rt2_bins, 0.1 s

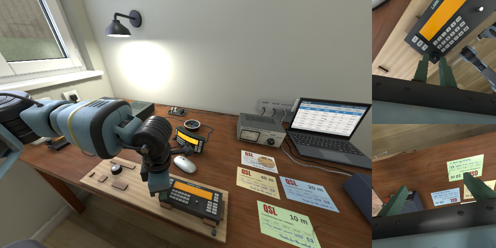R 412 -317 193, 0 0 -100, 0 100 0, 110. L 421 161 64, 0 0 -100, -87 -49 0, 21. Base. Camera 241 28 438, 80 26 -53, 31 -95 0

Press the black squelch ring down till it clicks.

0 128 128 128 128 128 128 0 128 127 128 128 127 128 207 128 128 128
